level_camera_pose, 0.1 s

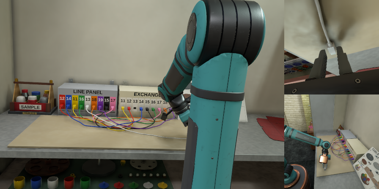R 253 345 963, 57 82 -2, 4 0 100, 22. Camera 381, 1 19 98, 100 -6 0
R563586491557582498504500600022

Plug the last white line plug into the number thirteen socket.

R563588491557582498504500600022
